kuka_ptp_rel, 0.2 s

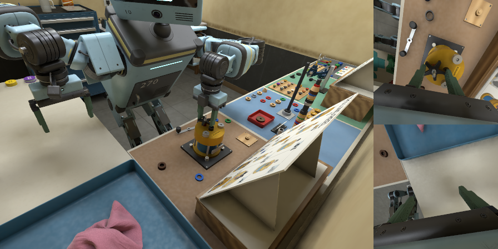R joints 68 128 -22 131 124 -82 20, 295 -439 211, 0 0 -100, 0 -100 0, 110. L joints 134 7 -87 91 -81 94 -1, 471 -36 142, 0 1 -100, 100 9 0, 48. Torso joints 291. Base. Camera 862 -513 577, -57 55 -61, 66 75 6

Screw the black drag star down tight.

L: PTP_REL {A1 -1.15, A2 -0.49, A3 1.32, A4 -0.46, A5 -1.10, A6 1.20, A7 -23.65}
L: GRIP(37.7)
